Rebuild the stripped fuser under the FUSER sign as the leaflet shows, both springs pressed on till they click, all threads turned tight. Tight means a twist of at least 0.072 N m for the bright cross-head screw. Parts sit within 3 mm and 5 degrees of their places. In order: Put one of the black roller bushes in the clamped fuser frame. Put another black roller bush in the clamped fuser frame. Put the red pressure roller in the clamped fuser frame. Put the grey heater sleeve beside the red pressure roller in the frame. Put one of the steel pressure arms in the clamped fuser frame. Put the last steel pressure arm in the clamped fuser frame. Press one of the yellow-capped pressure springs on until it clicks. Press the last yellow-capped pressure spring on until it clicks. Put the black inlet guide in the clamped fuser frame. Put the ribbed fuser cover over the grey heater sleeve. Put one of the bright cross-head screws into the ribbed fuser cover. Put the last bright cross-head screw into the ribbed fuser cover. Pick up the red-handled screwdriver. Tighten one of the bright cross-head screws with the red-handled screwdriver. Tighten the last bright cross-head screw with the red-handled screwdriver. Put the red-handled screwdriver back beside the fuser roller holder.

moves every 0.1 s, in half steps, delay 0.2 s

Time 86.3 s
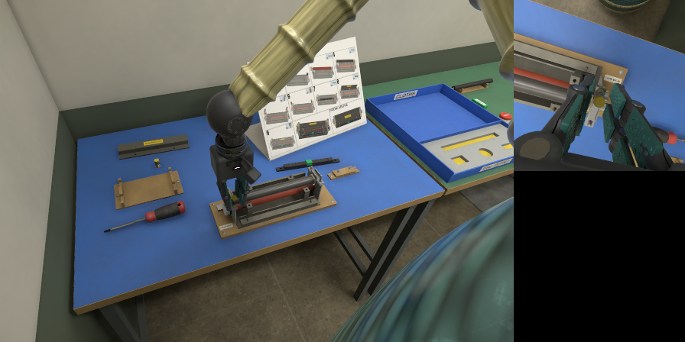C544 R490640374500600500407500462023e574501399

R490472508
R477480520500498500500
R453488541500494500500e481510504
R430494561500494500500e463522509
R415500572500494500500e449528510
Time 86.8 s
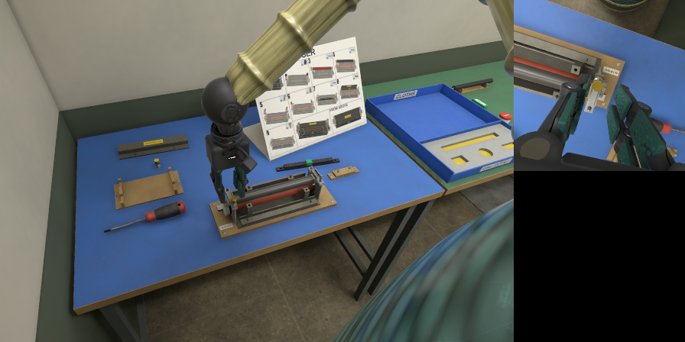C544 R486635377500600500408500461034e575499398

R410504577500494500500e441536510
R408508581500494500500e437540509
R408512581502494502500e435542507
R408516579502494502500e433548506
R408518579502494502500e430552504
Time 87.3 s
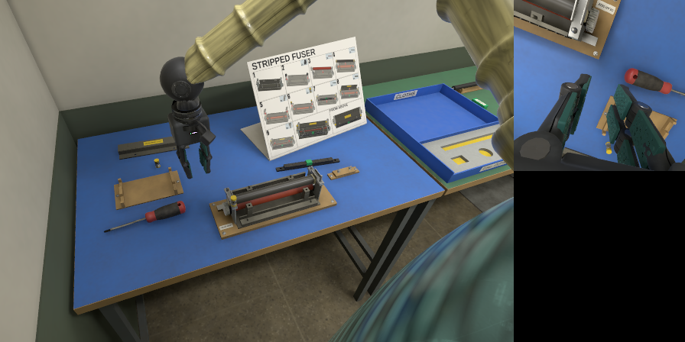C544 R462636397501600499410500456034e562507400

R410522579502494502500e426556501
R412530578502494502500e425562499
R417538573502494502500e425568497
R426544562504494503500e428568493
R453544541504494501500e450556494
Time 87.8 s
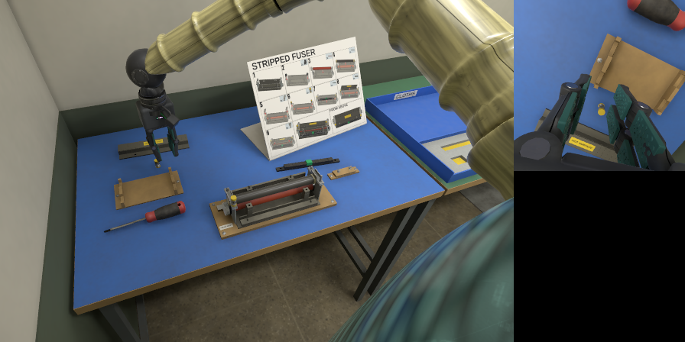C544 R438642418500600498413499451034e542522401

R477534520
R494518509
hold
hold
hold
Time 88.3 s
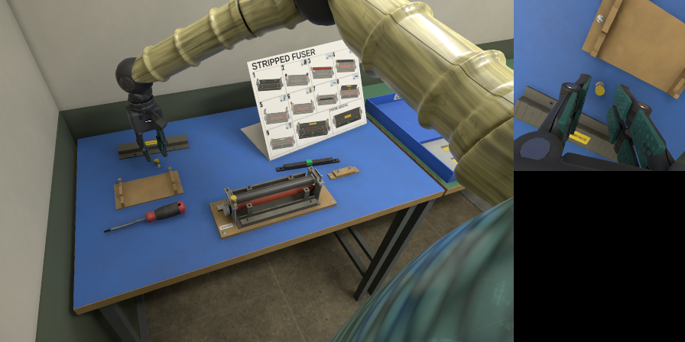C544 R429651426500600499415500448034e530535400

hold
R500510498
R498520498500498502500
R498528498
R500528500500500500500
R500528498
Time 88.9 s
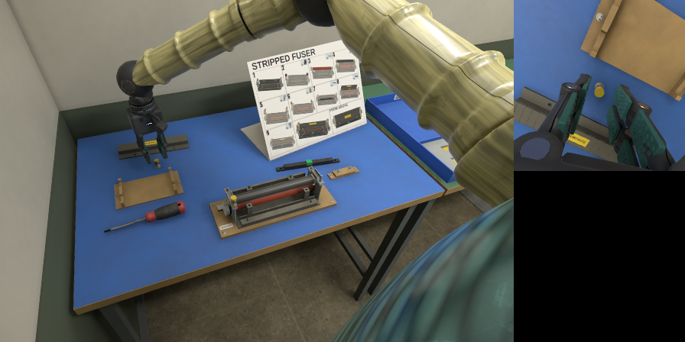C544 R428653426499600499415499447034e530536400

R500522498
hold
R500502500
R500500500500500500466
hold
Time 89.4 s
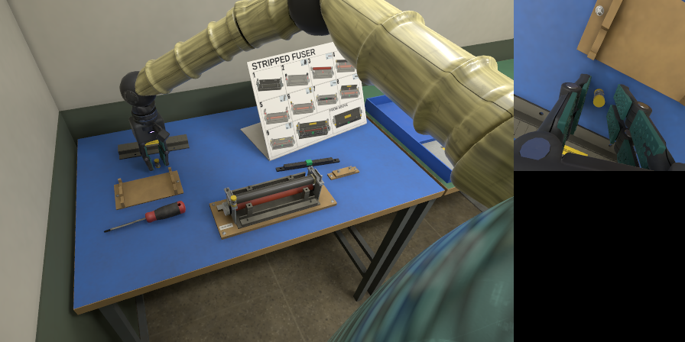C544 R428659426499600499415499447034e528540399

hold
hold
hold
hold
R502484498500498500500
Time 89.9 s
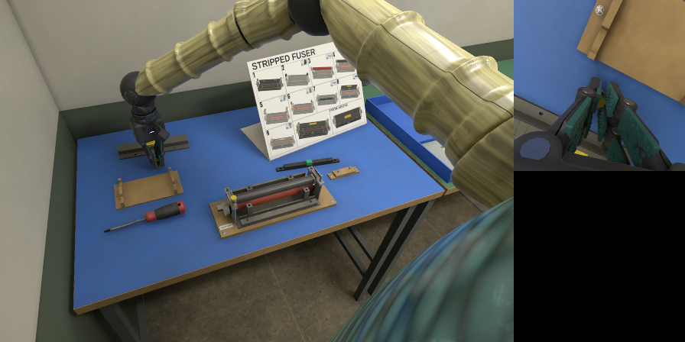C544 R428659426499600499415499447008e528540399

R509466498500494500500e520478504
R530448492500488500500e545464511
R555440483500480500500
R581442476500478500500
R600450472498476500500e603442515
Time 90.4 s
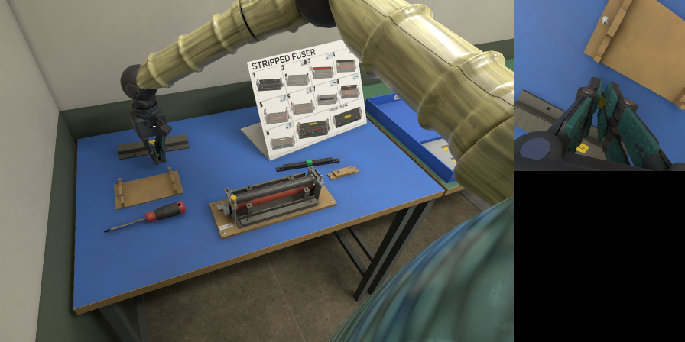C544 R432653425499600499418499443008e533535401

R610458470498476498500e609454515
R612466470498478498500e611458509
R613472468498480498500e607466504
R613476468498480498500e608472500
R613478468498478498500e611478497
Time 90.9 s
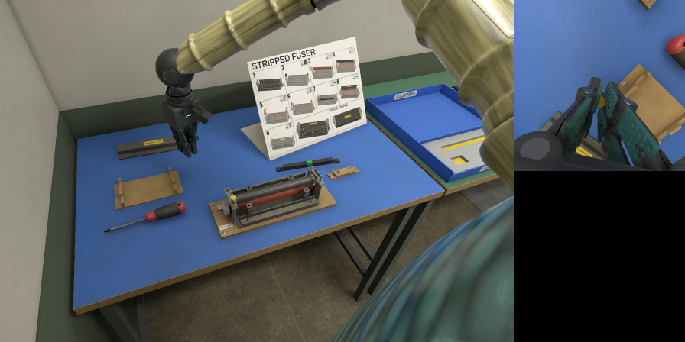C544 R458640418499600500432499427008e560520405

R615480467498478498500e614482493
R615484467498480498500e613490489
R613486468498480498500e616494483
R615488467498480498500e621502478
R615488467498480498500e622508474
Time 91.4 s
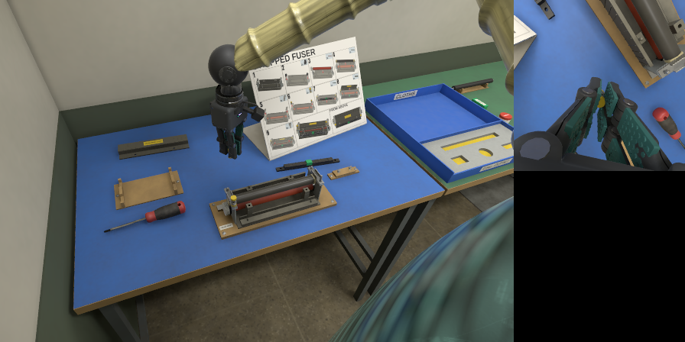C544 R489634410499600500447499415008e592514403

R617490467498478498500e627516467
R615492469500478498500e627526461
R617494467500478498500e633538452
R613496468498478498500e634552446
R602502470499478496500e624566446
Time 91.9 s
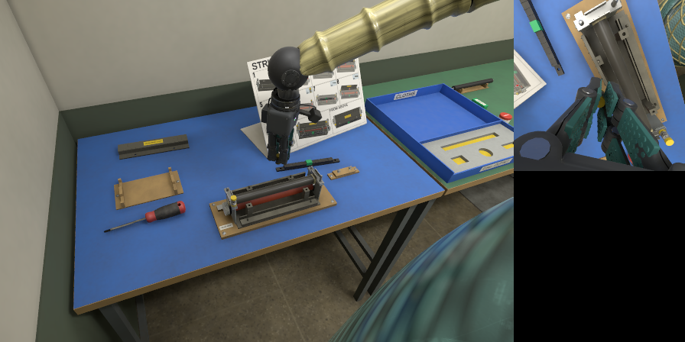C544 R520631402499600500466500406008e627518395

R583506476501480496500e598564451
R552510484500484498500e560544466
R524512493498490498500e528522485
R509510498e507506497
R502504498500498498500
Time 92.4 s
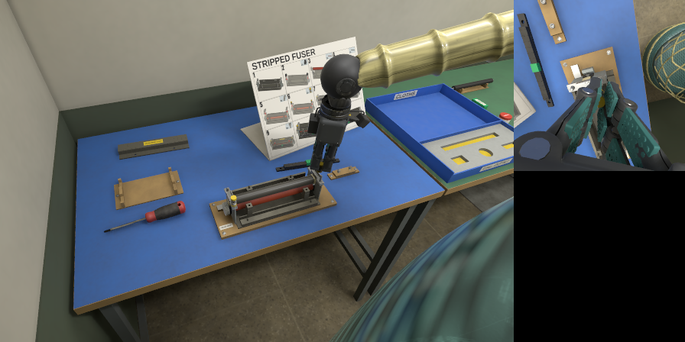C544 R544632396498600500484500401008e657533382

hold
hold
hold
hold
R498500500
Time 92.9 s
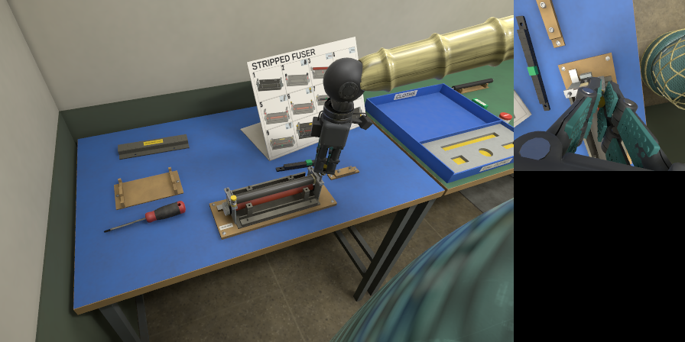C544 R545633395500600500486500401008e658534382

hold
hold
R496506499
R496514499
R498520500
R500522498
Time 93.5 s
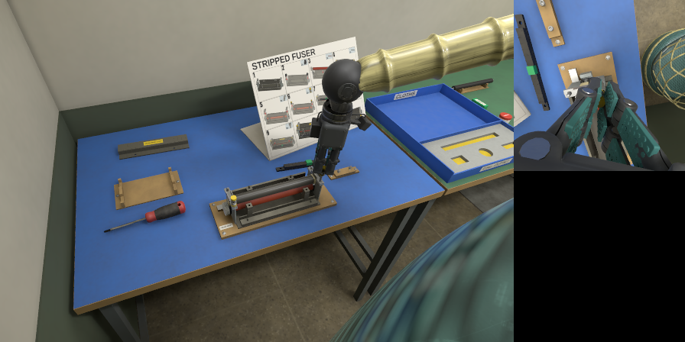C544 R545634396500600500486500401008e657534382

R498522498500500502500
R498518500
R498510500
hold
hold
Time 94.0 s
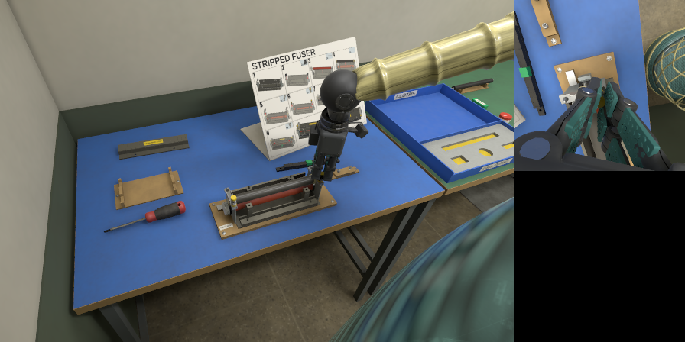C544 R545640396499600500486500401008e655533384

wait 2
R498504498
R498510498
R498514498
R498518498
R498520498
R498518498
R498512498
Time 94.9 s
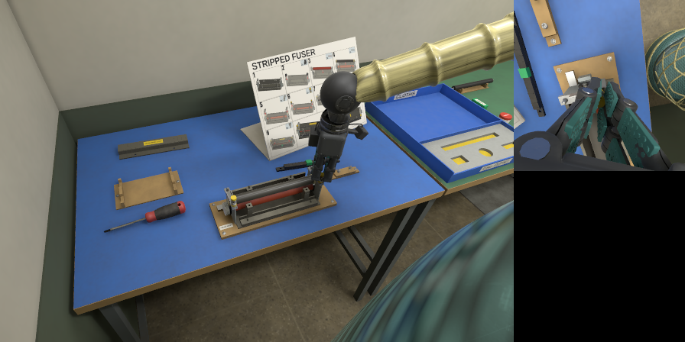C544 R545640396499600500486500401008e654533384

R498504498
R498498498
R498494498
R498492498
hold
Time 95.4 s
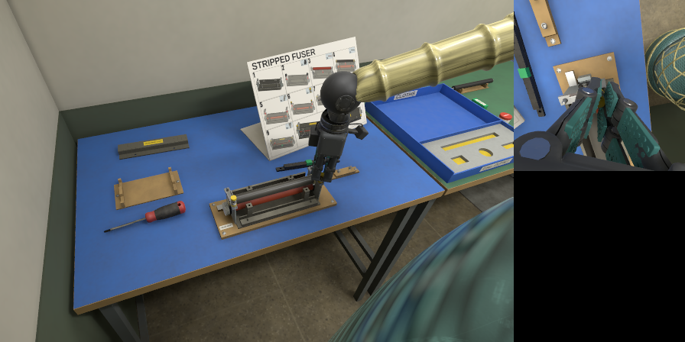C544 R545640396499600500486500401008e655533384

hold
R496496497500500500515
R496498497
hold
R500502500
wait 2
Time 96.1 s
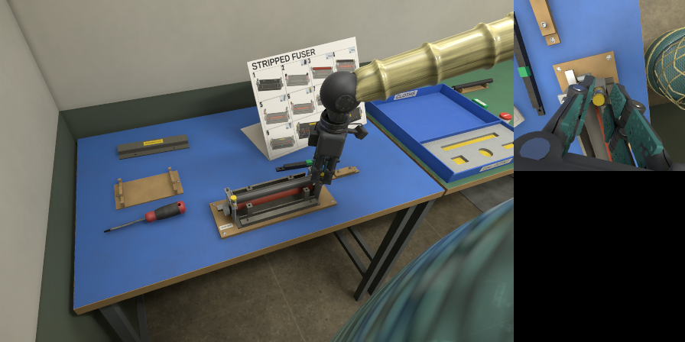C544 R545640395499600500486500401023e654533384

hold
hold
R498484500
R498472502500500500509e512504492
R498470512500494500500
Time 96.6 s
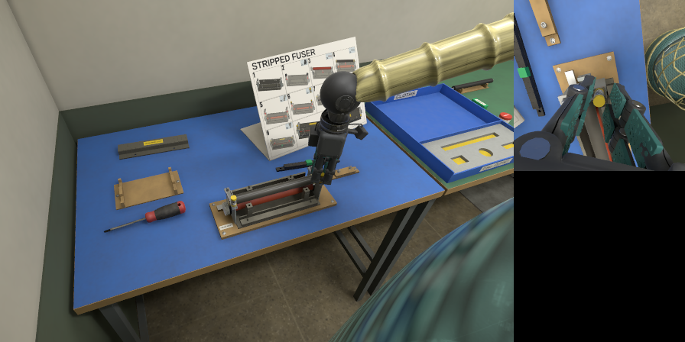C544 R545640396499600500486500401023e654533384

R496476528500488500500
R494490560500482500500
R493504591500474498500
R494522607500472498500e455480527
R494538607500472500500e448490532
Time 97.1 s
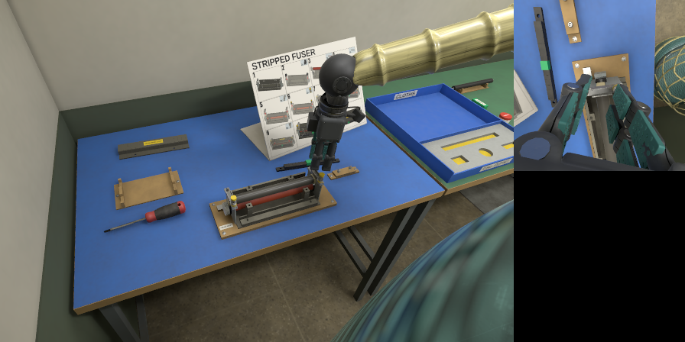C544 R544634405499600500497500400032e654532384

R499558592502472500500e448496532
R503572572502474500500e455508529
R504562542502482500500
R505540517502488500500
R504518503
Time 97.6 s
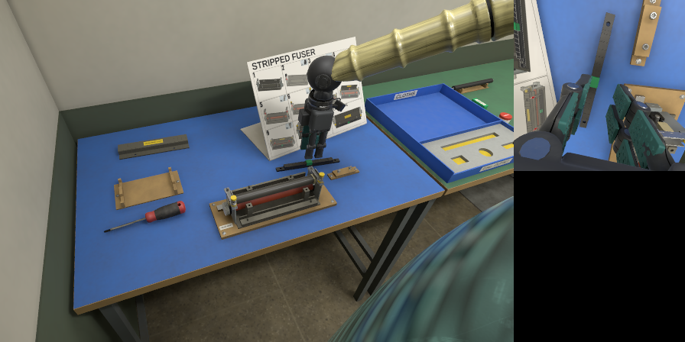C544 R543649430500600499522499402032e640529392

hold
R498500498
hold
hold
R498508500
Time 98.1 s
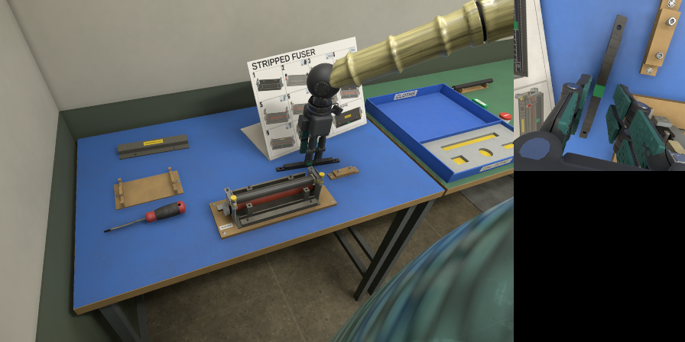C544 R544653431500600499526499403032e638530394

R498516500
R498522500
R500526498
R500524498
R498518500
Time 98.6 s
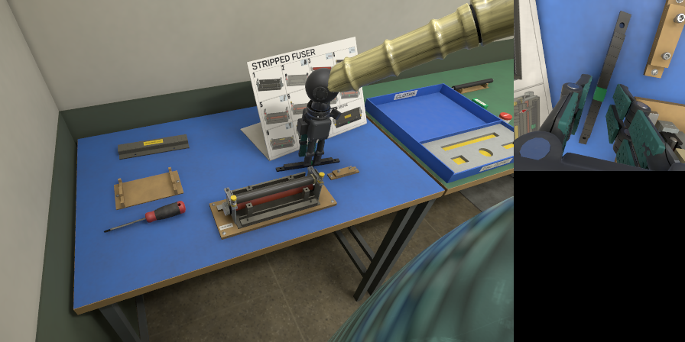C544 R543657431500600499526499403032e636531395

R498508500
hold
R500498498500500500476
hold
hold
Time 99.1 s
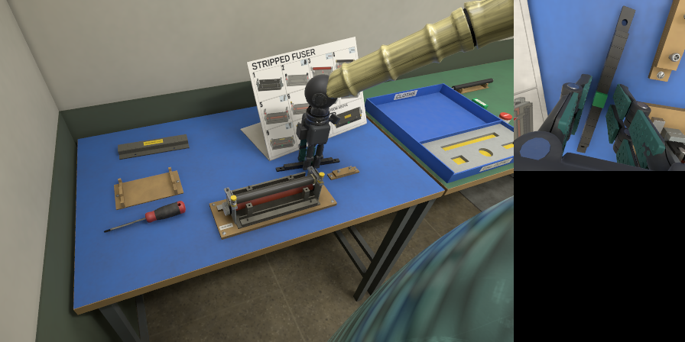C544 R543660431500600499526499403031e634531396

hold
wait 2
R496484497
R493464492e516496491
R483436476500496500500e521486486
R471416455500494500500e520474484
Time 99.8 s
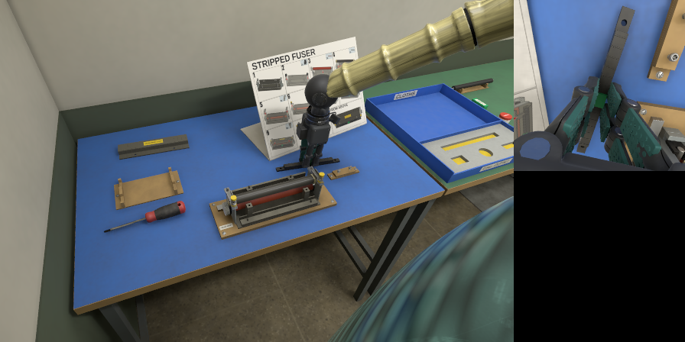C544 R543659431500600499526499403014e634531396

R461414435500494500500e513472486
R454424417500494500500e500470492
R451440404500494498500e486466499
R448454395498494500500e473468504
R448468389498494500500e465468509
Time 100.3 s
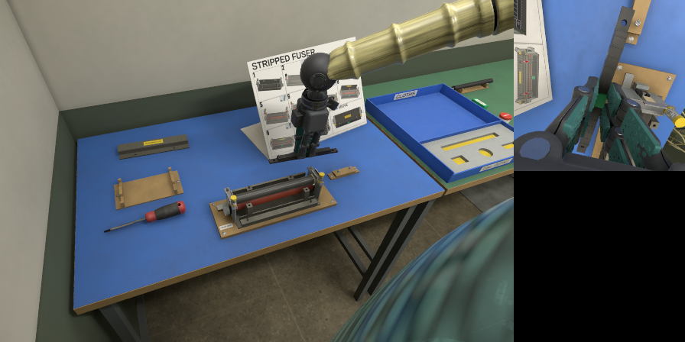C544 R535639417499600500530501405014e639525392

R450480389498494500500e452468514
R452498396498494500500e439474520
R458514409498494502500e441482520
R474536439498496502500e449500520
R488548469e461512518
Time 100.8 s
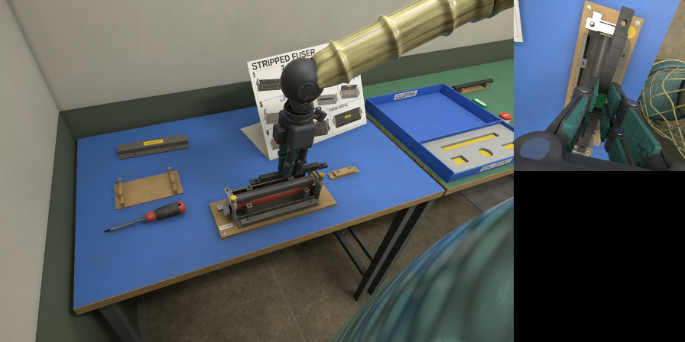C544 R522632389500600501535501406014e627516395

R496550489e474518515
R498540498500498500500e485518511
R500520498e492510507
Re498502502
hold
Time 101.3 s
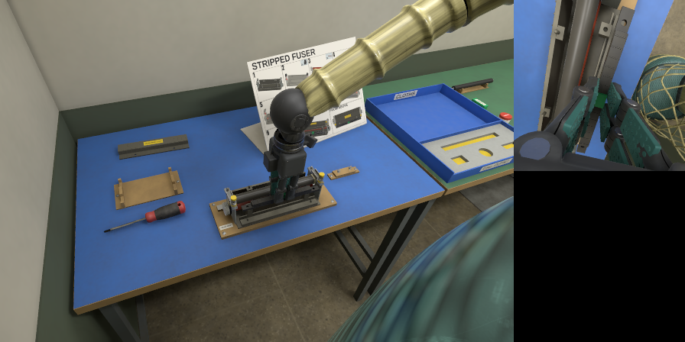C544 R519643380500600500537500407014e617518399

hold
R500510500
R500520500500502502500
R500530500
R500536498
